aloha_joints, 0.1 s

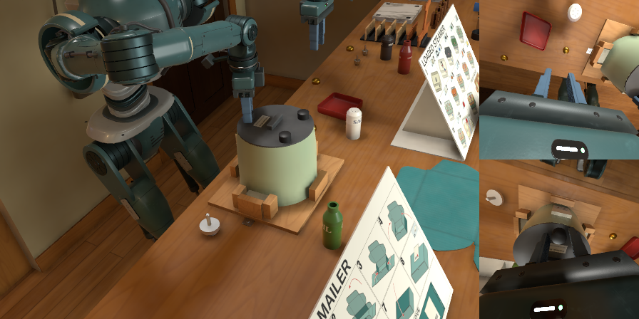R joints 107 22 -104 111 -77 77 -120, 371 -32 190, 0 0 -100, -44 90 1, 38. L joints 106 58 -94 108 -79 97 -130, 426 268 255, -1 1 -100, 0 -100 -1, 30. Torso joints 394. Base. Camera 882 -836 761, -45 66 -60, 86 50 -10
[1.845, 1.020, -1.635, 1.890, -1.377, 1.699, -2.265, 0.28, 1.868, 0.376, -1.815, 1.940, -1.351, 1.349, -2.096, 0.34, 0.394, 0.000, 0.000, 0.000]

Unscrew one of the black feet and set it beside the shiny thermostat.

[1.846, 1.020, -1.634, 1.889, -1.376, 1.700, -2.265, 0.28, 1.908, 0.368, -1.855, 1.942, -1.325, 1.310, -1.572, 0.34, 0.394, 0.000, 0.000, 0.000]
